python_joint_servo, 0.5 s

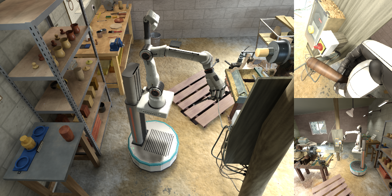R joints -3 -17 111 -47 69 33, 528 -49 410, 2 1 -100, 77 -64 1, 26, tips 21 38 177, 30 86 178, 6 86 177, -17 82 173, -39 84 155. Torso joints 574. Base. Camera 410 -1084 1387, -26 64 -72, 94 33 -5
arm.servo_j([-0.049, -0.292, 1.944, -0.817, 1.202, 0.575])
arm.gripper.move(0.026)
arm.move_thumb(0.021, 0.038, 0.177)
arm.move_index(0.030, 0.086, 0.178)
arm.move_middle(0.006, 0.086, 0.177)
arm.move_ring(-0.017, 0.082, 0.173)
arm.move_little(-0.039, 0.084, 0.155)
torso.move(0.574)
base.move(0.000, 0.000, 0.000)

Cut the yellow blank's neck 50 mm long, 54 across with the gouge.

arm.servo_j([-0.051, -0.291, 1.942, -0.820, 1.206, 0.573])
arm.gripper.move(0.011)
arm.move_thumb(0.021, 0.065, 0.169)
arm.move_index(0.029, 0.071, 0.173)
arm.move_middle(0.006, 0.077, 0.174)
arm.move_ring(-0.017, 0.078, 0.171)
base.move(0.116, 0.037, 0.317)
